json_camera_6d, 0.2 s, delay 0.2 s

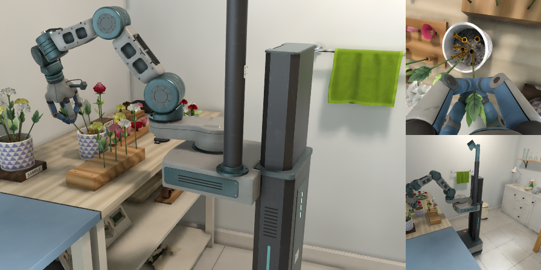R -482 -61 1563, 14 81 57, -82 42 -39, 0, tips 0 -6 156, 8 0 156, 0 10 158, -8 0 157. Base. Camera 1385, 1 -95 -31
{"arm": {"position": [-0.482, -0.061, 1.563], "rotation": [0.552, 0.417, -0.722, -0.822, 0.418, -0.388], "gripper": 0.000, "thumb": [0.000, -0.006, 0.156], "index": [0.008, 0.000, 0.156], "middle": [0.000, 0.010, 0.158], "ring": [-0.008, 0.000, 0.157]}, "base": [0.000, 0.000, 0.000]}

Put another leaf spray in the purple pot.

{"arm": {"position": [-0.473, -0.045, 1.573], "rotation": [0.553, 0.419, -0.721, -0.822, 0.415, -0.390], "gripper": 0.000, "thumb": [0.000, 0.016, 0.141], "index": [-0.026, 0.003, 0.130], "middle": [0.000, -0.033, 0.119], "ring": [0.026, 0.003, 0.130]}, "base": [0.000, 0.000, 0.000]}
